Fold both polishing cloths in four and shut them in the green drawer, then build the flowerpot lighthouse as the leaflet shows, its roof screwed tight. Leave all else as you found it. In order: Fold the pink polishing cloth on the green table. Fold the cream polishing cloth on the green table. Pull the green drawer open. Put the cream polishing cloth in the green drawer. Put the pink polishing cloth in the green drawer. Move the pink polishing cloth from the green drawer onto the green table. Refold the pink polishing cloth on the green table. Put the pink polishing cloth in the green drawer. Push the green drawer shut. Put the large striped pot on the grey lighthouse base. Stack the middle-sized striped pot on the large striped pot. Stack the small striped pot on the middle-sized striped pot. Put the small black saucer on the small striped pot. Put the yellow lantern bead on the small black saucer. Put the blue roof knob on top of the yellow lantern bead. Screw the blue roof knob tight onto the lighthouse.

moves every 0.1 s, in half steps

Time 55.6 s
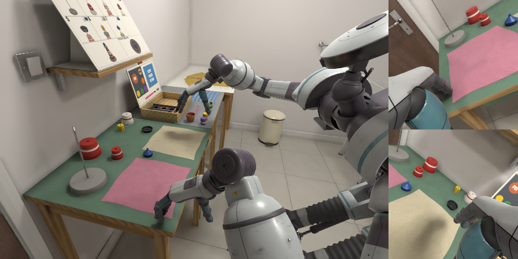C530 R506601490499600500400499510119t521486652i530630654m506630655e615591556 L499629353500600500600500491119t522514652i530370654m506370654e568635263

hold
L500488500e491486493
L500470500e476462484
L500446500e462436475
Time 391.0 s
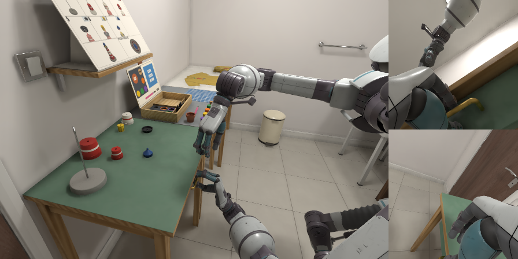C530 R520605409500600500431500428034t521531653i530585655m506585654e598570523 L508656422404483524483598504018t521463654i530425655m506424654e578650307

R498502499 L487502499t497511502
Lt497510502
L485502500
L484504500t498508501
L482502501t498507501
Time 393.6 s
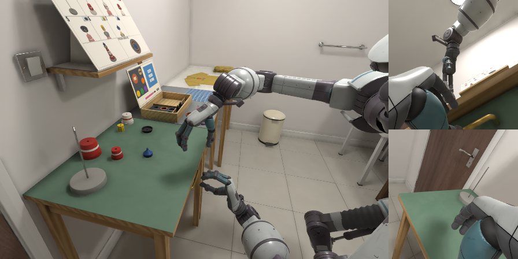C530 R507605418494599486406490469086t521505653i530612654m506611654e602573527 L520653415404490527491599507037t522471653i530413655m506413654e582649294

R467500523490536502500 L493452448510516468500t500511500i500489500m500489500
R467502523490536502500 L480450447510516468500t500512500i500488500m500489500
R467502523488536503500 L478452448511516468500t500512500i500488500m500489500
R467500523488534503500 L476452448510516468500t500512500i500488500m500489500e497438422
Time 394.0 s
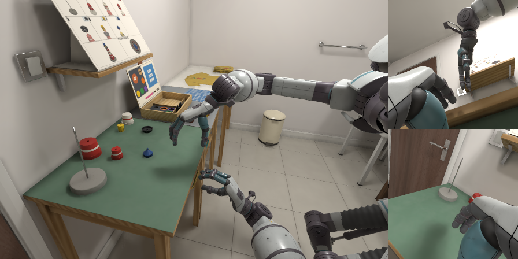C530 R499605422488597479401487496092t521502653i530614655m506614654e602577526 L517643404408510538517598514065t521484653i530399655m506399654e583640276

R467500523490534502500 L475452451510516468500t500512500i500489500m500488500e497432424
R469502522490536502500 L471452452510516468500t500510500i500491500m500490500e500430426
R469502522490536502500 L469454452510516466500e502428427
R467502523490536502500 L465456453510516466500m500497500e503424431
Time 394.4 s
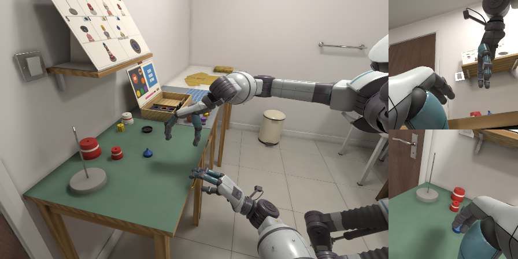C530 R492605427481595475404487523092t521502653i530614655m506614654e600579524 L512634394418529550542589518089t521497653i530387655m506387654e583625260

R467500523490536502500 L463454454510516468500e506420434
R468500521490536502500 L460456457510516468500e507418440
R468500521490536502500 L458456457510516466500
R468502521490536502500e483506482 L456456458510516466500
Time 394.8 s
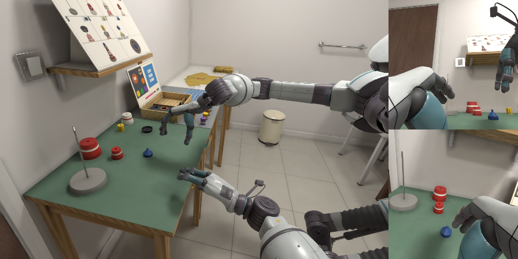C530 R485604432473593473413489549092t521502653i530614655m506614654e597581520 L504625386434543562564574518092t521498653i530386655m506386654e585607247

R467502523490536502500e480506478 L456460458508516467500
R466500521490536502500e479506476 L455460460508516467500
R468500521490536502500e479508476 L453460460510516466500
R468500521490536502500e477506473 L451460461510516466500
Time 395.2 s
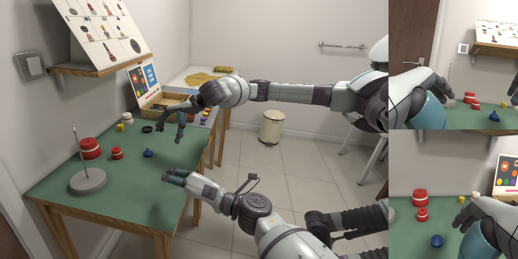C530 R477604437464590474430493571092t521502653i530614655m506614654e593583516 L495617378454552572583555514092t521498653i530386655m506386654e587591238

R468502521490534502500 L451462463509516469500
R470500518490532502500 L452464465509514469500
R473500517492530502500 L454468466507512471500
R479500514494522501500 L462472473506510476500
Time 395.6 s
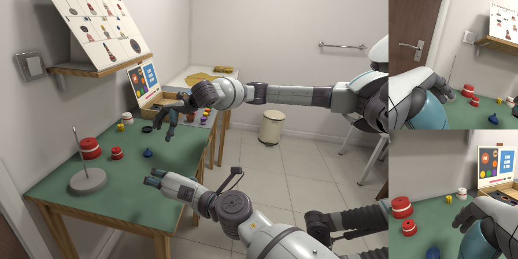C530 R470604441457587476449498586092t521502653i530614655m506614654e588585510 L486609371474555580594534507092t521498653i530386655m506386654e588579235

R487502507498514500500 L467478477505510478500
R491500506498510500500 L470482481505510480500e492460500
R493500504498508500500 L473482482506508482500e489466505
L478486485504506484500e489464505
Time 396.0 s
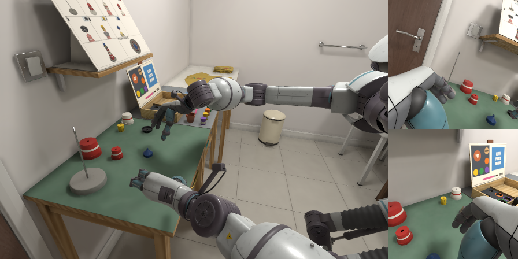C530 R468605443455587478456500590092t521502653i530614655m506614654e586585507 L480605366488554583598519501092t521498653i530386655m506386654e586570235

L481486488503506487500e489462505
L482488488503506487500e491462504
L482488488503504489500e493468504
L480486487503504489500e491478506
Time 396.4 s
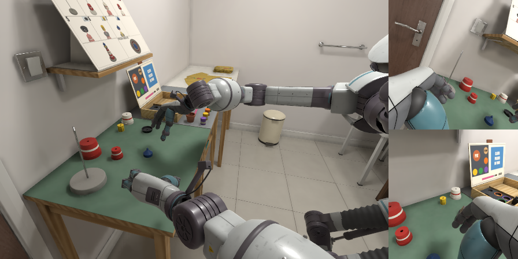C530 R468605443455587478457500590092t521502653i530614655m506614654e586585507 L476602364496552585599511498092t521498653i530386655m506386654e584562236

L480486487503506487500e491500506
Re501494504 L478484487504508484500e492512508
L485494491
L493494498501502498500
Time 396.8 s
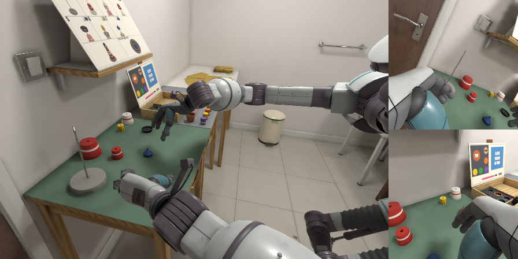C530 R468605443455587478457500590092t521502653i530614655m506614654e586584507 L472599361505550586600501494092t521498653i530386655m506386654e582563238

hold
hold
hold
L500500500
R500498500
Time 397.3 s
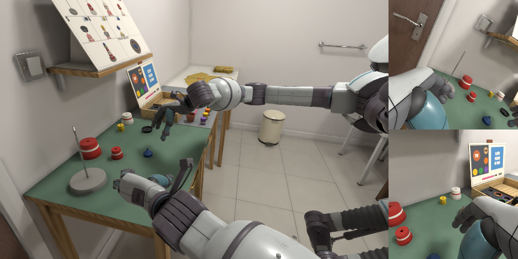C530 R468605443455587478457500590092t521502653i530614655m506614654e586584507 L472599361505550586600502494092t521498653i530386655m506386654e582563238

hold
R502498500
hold
hold
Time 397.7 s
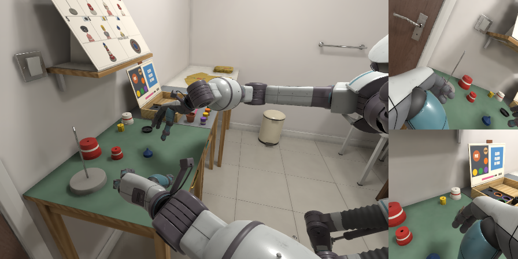C530 R468604443455587478457500590092t521502653i530614655m506614654e586584507 L472599361505550586600502494092t521498653i530386655m506386654e582563238

hold
E500493
E500471
E500443
E500422
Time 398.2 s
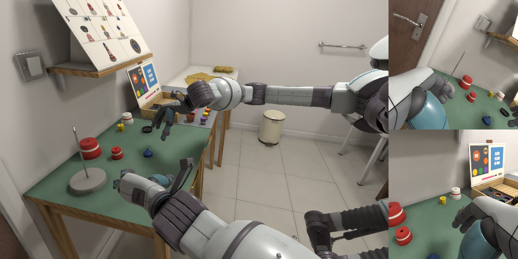C530 R468604443455587478457500590092t521502653i530614655m506614654e586584507 L472599361505550586600502494092t521498653i530386655m506386654e582563238

E500422
E500443
hold
hold
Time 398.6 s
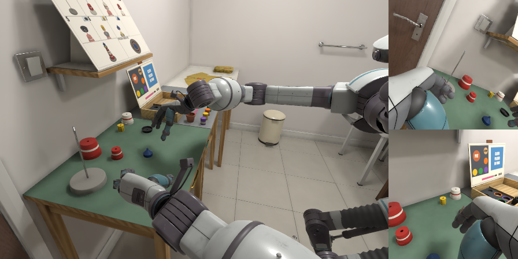C530 R468604443455587478457500590092t521502653i530614655m506614654e586584507 L472599361505550586600502494092t521498653i530386655m506386654e582563238

hold
hold
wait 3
B505501500
B515504500
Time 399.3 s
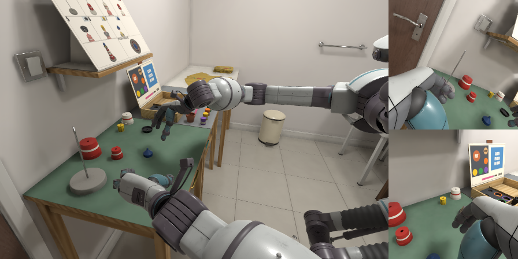C530 R468604443455587478457500590092t521502653i530614655m506614654e586584507 L472599361505550587600502494092t521498653i530386655m506386654e581563238

B527508500
B539511500
B549514500
B557516501
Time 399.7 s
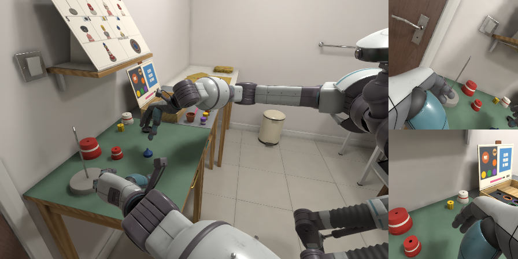C530 R452604442455587478457500590092t521502653i530614655m506614654e570584507 L456599361504550586600502494092t521498653i530386655m506386654e566563237

B561517501
B562517500
B561516500
B557516500
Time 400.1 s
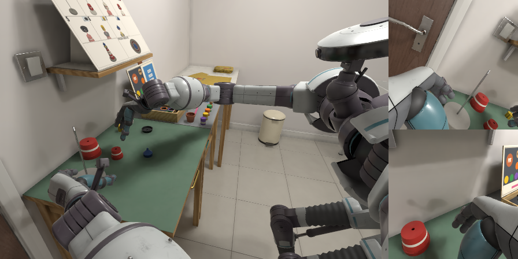C530 R424605442455587478457500590092t521502653i530614655m506614654e542584506 L428599360505550587600501494092t521498653i530386655m506386654e538563237

B551514501
B543512500
B532509500
B520506500
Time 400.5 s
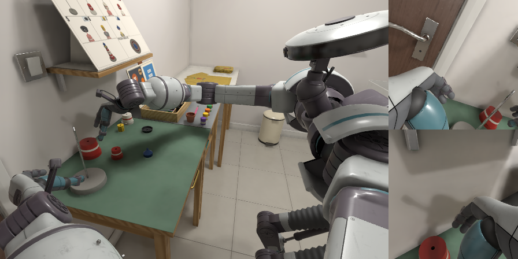C530 R403605441456587478457500590092t521502653i530614655m506614654e522584506 L408600359505550587600501494092t521498653i530386655m506386654e518563236

B508502500
hold
hold
hold
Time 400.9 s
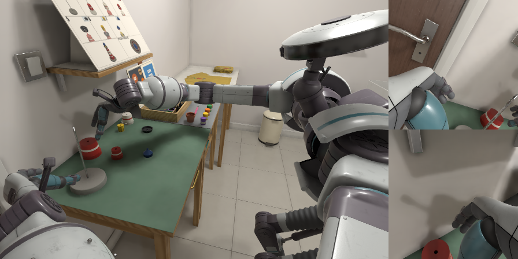C530 R403604441455587478457500590092t521502653i530614655m506614654e520584506 L407599359504550587600502494092t521498653i530386655m506386654e516563236

hold
hold
hold
hold
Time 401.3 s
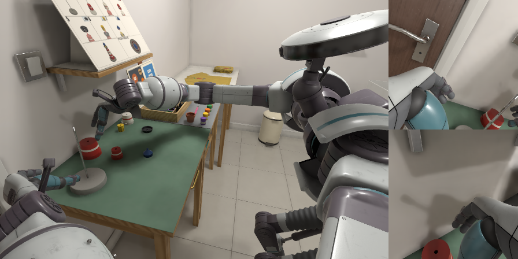C530 R402605441455587478457500590092t521502653i530614655m506614654e520584506 L406599359504550587600502494092t521498653i530386655m506386654e516563236

hold
hold
R491516496t500502500i500498500m500498500
R481530490t500503500m500499500
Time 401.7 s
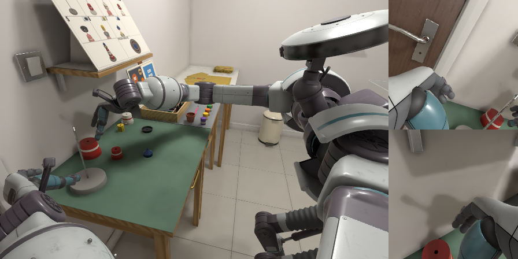C530 R402605441455587478457500590092t521502653i530614655m506614654e520585505 L407599359504550587600502494092t521498653i530386655m506386654e516563236

R476538487t500508501i500495501m500497500
R476538487t500501500i500499500m500499500
R476540487t500505500i500496500m500498500e491514482
R476540487t500498499i500501499e491512482
